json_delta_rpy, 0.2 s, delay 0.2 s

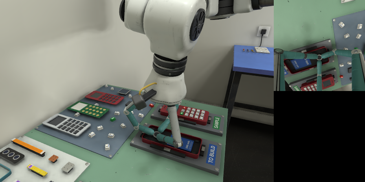R 368 139 797, 17 -6 -98, 92 -34 18, 13, tips 0 -12 167, 12 7 167, -12 7 167. Base. Camera 117 402 1105, 70 -57 -43, -63 -78 -1

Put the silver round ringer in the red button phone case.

{"arm": {"grip": 0.07}}
